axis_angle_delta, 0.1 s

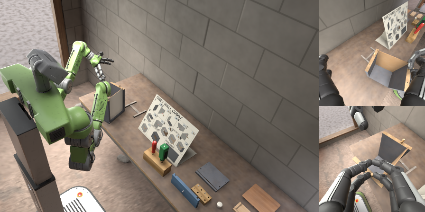R 485 239 1063, 36 58 -73, 85 -52 0, 0, tips 18 -5 146, 18 8 146, -18 10 147, -18 -10 147. L 598 348 1137, 49 -59 -64, -77 -64 0, 126, tips 18 99 128, 18 -99 131, -18 -100 130, -18 100 130. Base. Camera -285 -1060 2340, 53 52 -67, 75 -65 8

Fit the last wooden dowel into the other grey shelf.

right position: 0.0 0.0 -0.2; rotation: -0.68 0.73 0.06 0.2; thumb: 0.0 -0.2 0.0; index: 0.0 0.0 -0.1; middle: 0.0 -0.3 -0.2; ring: 0.0 0.3 -0.2
left position: 0.0 0.0 0.0; thumb: 0.0 0.2 -0.2; index: 0.0 -0.3 -0.2; middle: 0.0 -0.2 -0.2; ring: 0.0 0.2 -0.2
base: 0.0 0.0 0.0
